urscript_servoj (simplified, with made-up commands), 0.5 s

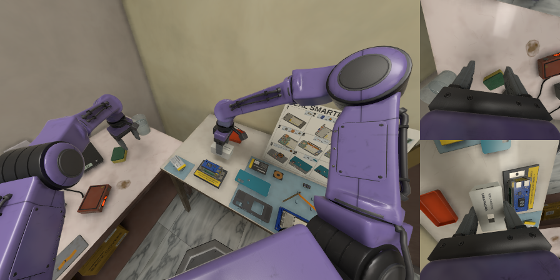R joints 138 25 25 103 -29 -61 10, 505 -209 115, 0 1 -100, -67 74 1, 55. L joints 109 -3 3 37 22 -84 71, 679 206 107, 0 0 -100, -68 74 -1, 65. Torso joints 714. Base. Head -18 48. Camera 125 -25 629, 64 -21 -74, -31 -95 0
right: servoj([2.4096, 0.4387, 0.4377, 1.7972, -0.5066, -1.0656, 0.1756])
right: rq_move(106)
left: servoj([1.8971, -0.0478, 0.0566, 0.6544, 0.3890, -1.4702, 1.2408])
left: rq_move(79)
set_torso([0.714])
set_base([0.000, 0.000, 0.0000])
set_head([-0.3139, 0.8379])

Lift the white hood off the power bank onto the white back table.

right: servoj([2.2120, 0.4820, 0.4095, 1.6205, -0.5863, -1.0043, 0.0449])
right: rq_move(130)
left: servoj([1.8980, -0.0473, 0.0565, 0.6557, 0.3890, -1.4704, 1.2404])
